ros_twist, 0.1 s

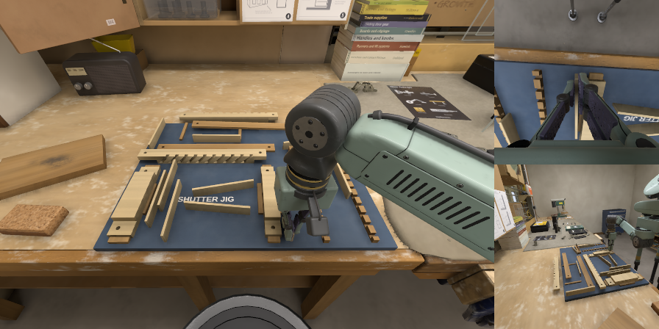R 455 -90 50, 0 0 -100, -6 100 0, 5. Base. Head 0 44. Camera 238 0 431, 72 0 -69, 0 -100 0

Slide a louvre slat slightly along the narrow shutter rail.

twist: {linear: {x: 0.027, y: -0.022, z: 0.021}, angular: {x: 0.00, y: 0.00, z: -0.11}}
gripper: {position: 0.000}
cmd_vel: {linear: {x: 0.000, y: 0.000}, angular: {z: 0.00}}
head: {pan: 0.00, tilt: 0.00}
